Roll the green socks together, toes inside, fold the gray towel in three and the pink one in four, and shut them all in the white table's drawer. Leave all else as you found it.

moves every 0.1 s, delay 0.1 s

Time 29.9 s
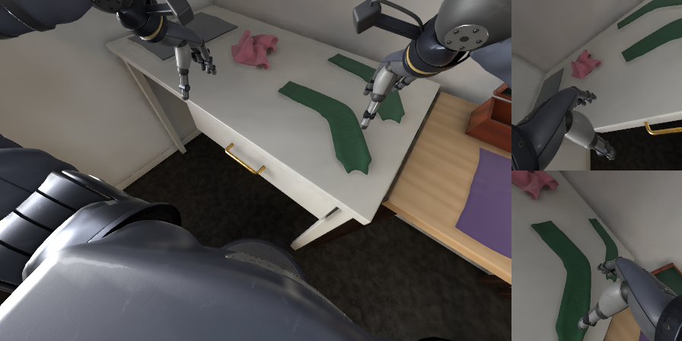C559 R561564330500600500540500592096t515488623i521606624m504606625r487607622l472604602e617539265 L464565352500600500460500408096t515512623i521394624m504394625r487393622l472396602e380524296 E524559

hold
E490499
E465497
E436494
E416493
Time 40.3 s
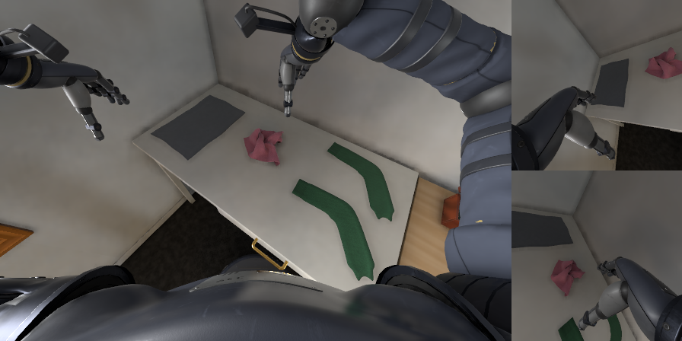C557 R517565346500600500500500600096t515488623i521606624m504606625r487607622l472604602e595540309 L418565327500600500500500400096t515512623i521394624m504394625r487393622l472396602e365524241 E500557

B504499418
B503499418
B503499418
B504499420
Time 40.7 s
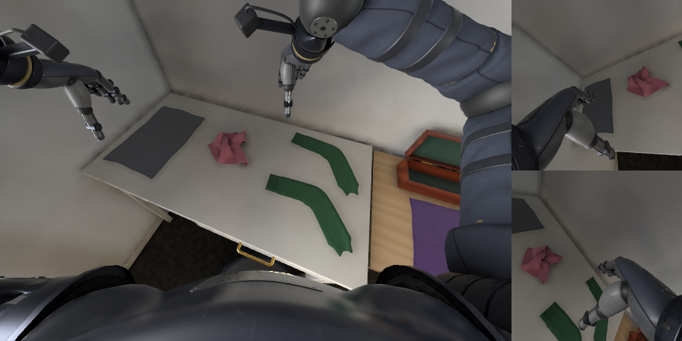C557 R517565346500600500500500600096t515488623i521606624m504606625r487607622l472604602e597540306 L418565327500600500500500400096t515512623i521394624m504394625r487393622l472396602e366524246 E500557

B504499423
B503500427
B502499431
B502499436
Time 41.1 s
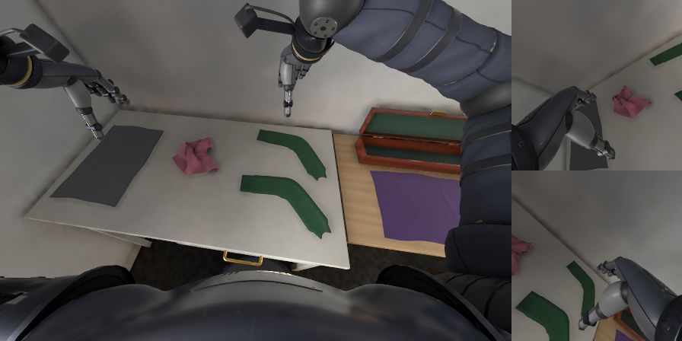C557 R517565346500600500500500600096t515488623i521606624m504606625r487607622l472604602e597540307 L418565327500600500500500400096t515512623i521394624m504394625r487393622l472396602e366524245 E500557

B502499443
B502500450
R499500500 B502500457
B502500465
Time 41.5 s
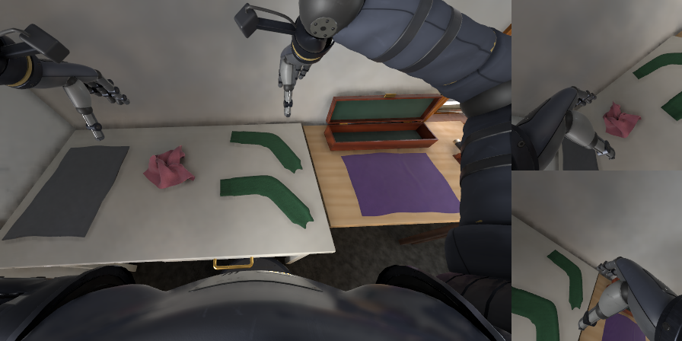C557 R517565346500600500500500600096t515488623i521606624m504606625r487607622l472604602e596540308 L418565327500600500500500400096t515512623i521394624m504394625r487393622l472396602e366524244 E500557

L499500499 B501500474
B500500483
R498499499 L498500498 B500500491
hold
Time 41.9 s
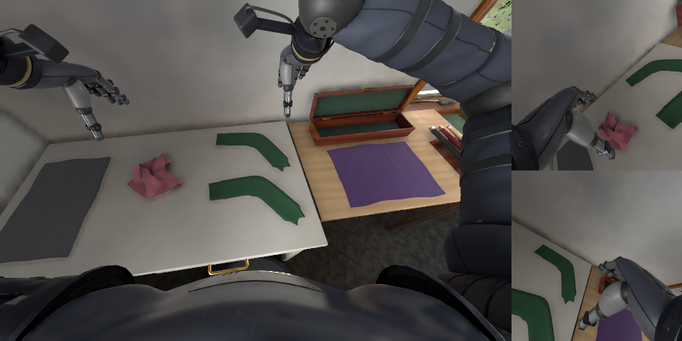C557 R517565346500600500500500600096t515488623i521606624m504606625r487607622l472604602e594540310 L418565327500600500500500400096t515512623i521394624m504394625r487393622l472396602e365524242 E500557

R499500500
hold
hold
hold
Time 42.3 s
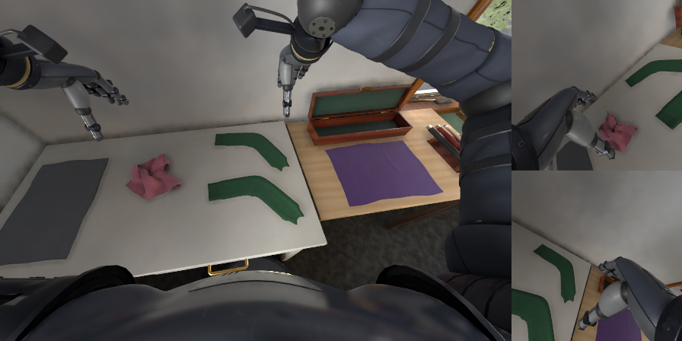C557 R517565346500600500500500600096t515488623i521606624m504606625r487607622l472604602e594540310 L418565327500600500500500400096t515512623i521394624m504394625r487393622l472396602e365525241 E500557

hold
R499501499499500501500
R496504497497499502500
R493508495495497504500e501504500
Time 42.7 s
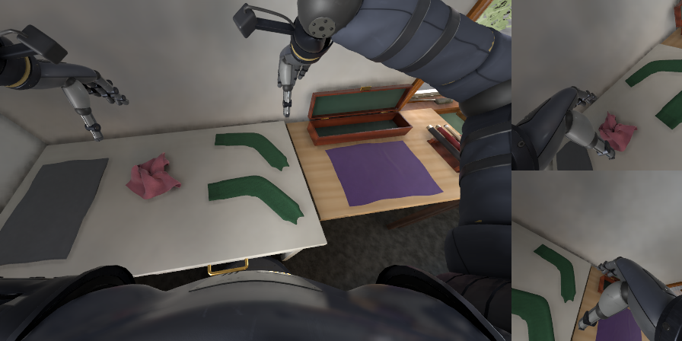C557 R516565346499600499499501600096t515488623i521606624m504606625r487607622l472604602e594540310 L418565327500600500500500400096t515512623i521394624m504394625r487393622l472396602e365525241 E500557

R490511492493496506500e503504499
R487514489490496508500e503504499
R483515485488495511500e503507499
R480515482485495513500e504509499
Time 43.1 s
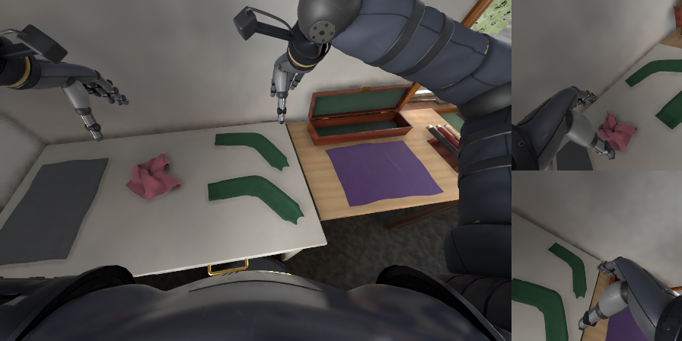C557 R511570341490599486493513599096t515488623i521606624m504606625r487607622l472604602e595542310 L418565327500600500500500400096t515512623i521394624m504394625r487393622l472396602e365525241 E500557

R477515479483495515500e505512499
R475513476480496518500e503512499
R473509473478497521500e504513498
R472504472476499523500e506515497
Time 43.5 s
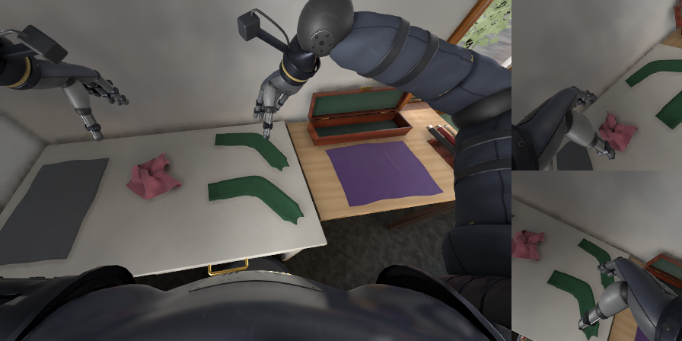C557 R500576330469586460480536591096t515488623i521606624m504606625r487607622l472604602e597547309 L418565327500600500500500400096t515512623i521394624m504394625r487393622l472396602e365525241 E500557

R472497473474501525500e506517497
R473490477471504526500e507517496
R474483483469507528500e507518495
R477477492467511529500e508518494
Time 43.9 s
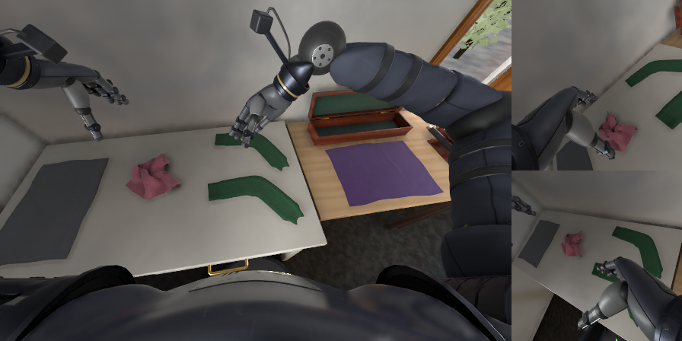C557 R487572318442547434465559573096t515488623i521606624m504606625r487607622l472604602e599555308 L418565327500600500500500400096t515512623i521394624m504394625r487393622l472396602e365525241 E500557

R481473504465515528500e507518494
R484468517462519528500e504519495
R485460531456523528500e500520497
R488460544451526527500e497519499
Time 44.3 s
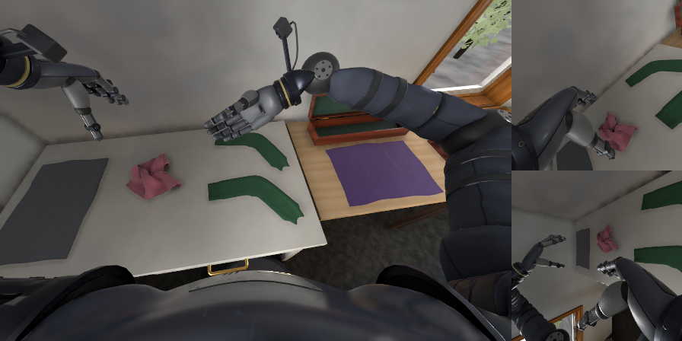C557 R477557322420482443451574546096t515488623i521606624m504606625r487607622l472604602e601562306 L418565327500600500500500400096t515512623i521394624m504394625r487393622l472396602e365525241 E500557

R495466555447526526500e495517500
R504478563445526525500
R513494568443526525500
R521511569442525525500
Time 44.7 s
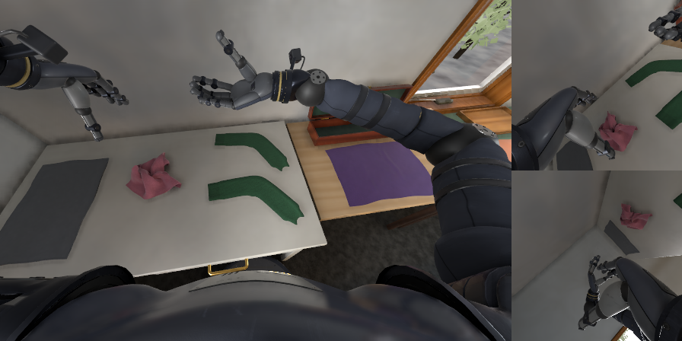C557 R477543349428432512432573508096t515488623i521606624m504606625r487607622l472604602e599570306 L418565327500600500500500400096t515512623i521394624m504394625r487393622l472396602e365525241 E500557

R526528565442524524500
R528544557443524523500
R530557547444525521500e493518498
R530567534445525520500e494518497
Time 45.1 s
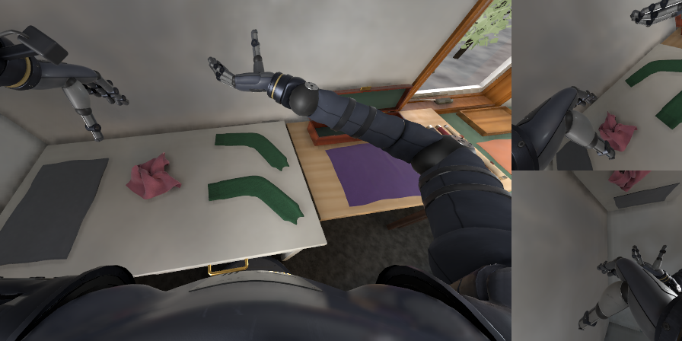C557 R489558379468457584410540486096t515488623i521606624m504606625r487607622l472604602e596577305 L418565327500600500500500400096t515512623i521394624m504394625r487393622l472396602e365525241 E500557

R529574520447524518500
R527575507450524516500
R528569499453525518500
R530558496456526522500
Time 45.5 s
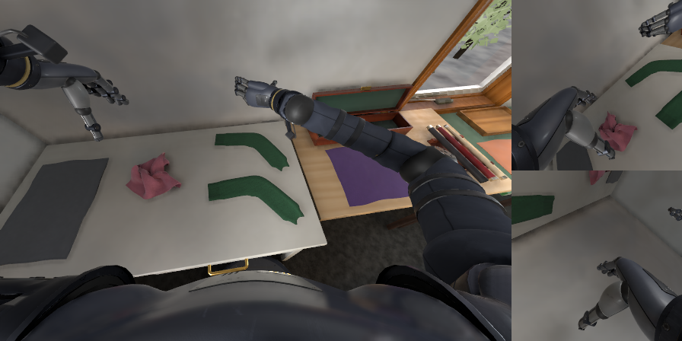C557 R503592387505527596400509502096t515488623i521606624m504606625r487607622l472604602e594584303 L418565327500600500500500400096t515512623i521394624m504394625r487393622l472396602e365525241 E500557

R529549494460526524500e501514492
R526542490464526523500
R523537487467525521500
R519533485470523518500
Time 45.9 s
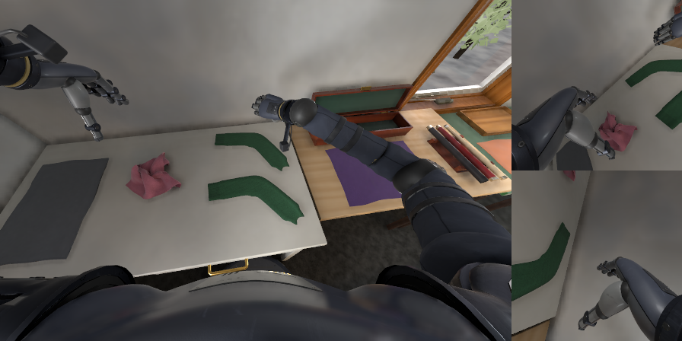C557 R515614382517579559410488542096t515488623i521606624m504606625r487607622l472604602e594591299 L418565327500600500500500400096t515512623i521394624m504394625r487393622l472396602e365525241 E500557

R515528484473521515500
R512524485476519513500
R510519486480516511500
R507515487484513509500
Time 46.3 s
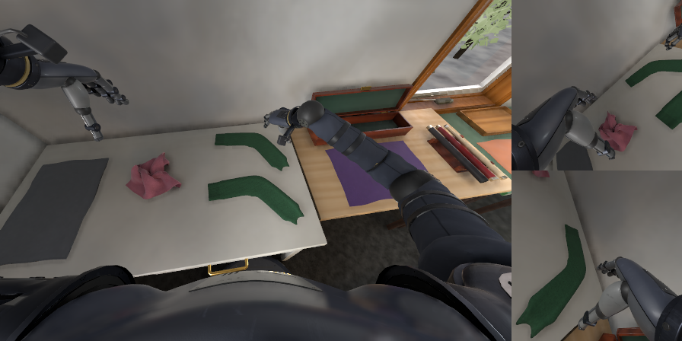C557 R521627374508598519430492571096t515488623i521606624m504606625r487607622l472604602e595595296 L418565327500600500500500400096t515512623i521394624m504394625r487393622l472396602e365525241 E500557

R506511490487511506500
R504507493490508504500
R502504495494505503500
hold
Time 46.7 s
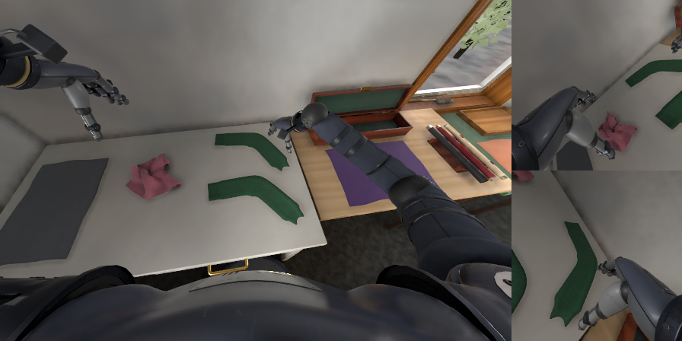C557 R523631369501600501442500581096t515488623i521606624m504606625r487607622l472604602e595597295 L418565327500600500500500400096t515512623i521394624m504394625r487393622l472396602e365525241 E500557

hold
hold
L499500500
L496500502501499499500
L492500506502498498500
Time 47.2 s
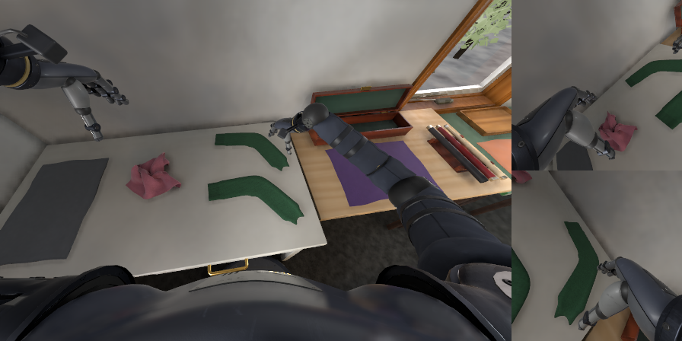C557 R523632369500600500442500582096t515488623i521606624m504606625r487607622l472604602e595597294 L418565327500600500500500400096t515512623i521394624m504394625r487393622l472396602e365525241 E500557

L486500510503496496500
L480501514504495495500
L474504517504494494500e494524497
L470508520505493494500e494529498
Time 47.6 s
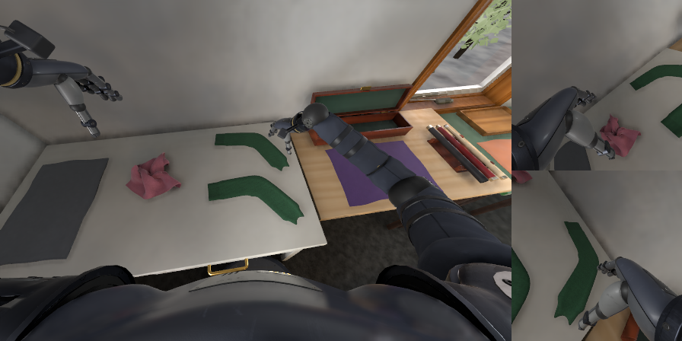C557 R523632369500600500442500582096t515488623i521606624m504606625r487607622l472604602e595597294 L412565331505600504506504400096t515512623i521394624m504394625r487393622l472396602e363532241 E500557

L467512522505492493500e494537500
L467518524505491492500
L468526527504491492500e498546510
L471534529503492492500e502546512
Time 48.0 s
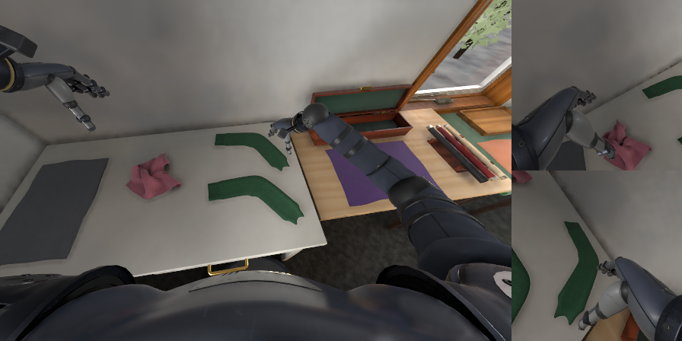C557 R523632369500600500442500582096t515488623i521606624m504606625r487607622l472604602e595597295 L399570341515598513518510402096t515512623i521394624m504394625r487393622l472396602e361548241 E500557

L477541531502494493500e506550517
L486549533500495494500e511552524
L498553537499496495500
L511556539498499497500
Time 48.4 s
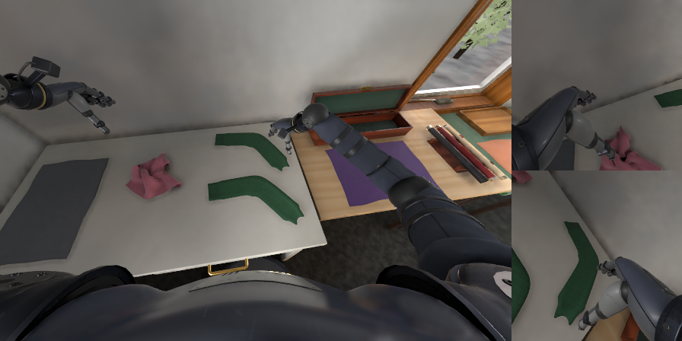C557 R523632369500600500442500582096t515488623i521606624m504606625r487607622l472604602e595597295 L389588354525595517528509405096t515512623i521394624m504394625r487393622l472396602e363569249 E500557

L523556540498501498500
L535554540498503500500
L546549539498505503500
L555543538498508505500e536523543
